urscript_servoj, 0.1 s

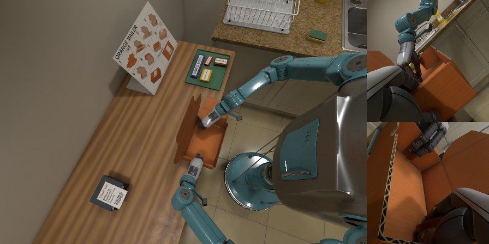R joints 38 34 -60 102 31 -44 2, 486 -79 918, 30 1 -95, 56 81 18, 0, tips 14 43 123, 21 54 125, 5 54 126. L joints 47 37 -56 78 109 -62 -77, 457 120 933, -1 -31 -95, 2 95 -31, 4, tips 16 -40 122, 20 -59 124, 4 -60 123. Torso joints 405. Base. Camera 434 241 1762, 18 -34 -92, -95 -31 -7
servoj([0.6708, 0.6017, -1.0454, 1.7873, 0.5436, -0.7761, 0.0400]) # right
rq_move(255) # right
set_thumb([0.014, 0.043, 0.123]) # right
set_index([0.021, 0.054, 0.125]) # right
set_middle([0.005, 0.054, 0.126]) # right
servoj([0.8217, 0.6457, -0.9831, 1.3529, 1.8956, -1.0793, -1.3383]) # left
rq_move(244) # left
set_thumb([0.016, -0.040, 0.122]) # left
set_index([0.020, -0.059, 0.124]) # left
set_middle([0.004, -0.060, 0.123]) # left
set_torso([0.405])
set_base([0.000, 0.000, 0.0000])

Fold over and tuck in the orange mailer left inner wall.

servoj([0.6714, 0.5972, -1.0560, 1.7635, 0.5589, -0.7695, 0.0291]) # right
set_thumb([0.019, 0.058, 0.117]) # right
set_index([0.020, 0.042, 0.120]) # right
set_middle([0.005, 0.046, 0.121]) # right
servoj([0.7885, 0.6332, -0.9370, 1.3152, 1.9655, -1.0955, -1.4185]) # left
rq_move(255) # left
set_thumb([0.018, -0.066, 0.109]) # left
set_index([0.020, -0.041, 0.116]) # left
set_middle([0.005, -0.053, 0.121]) # left
set_base([0.000, 0.000, -0.0001])
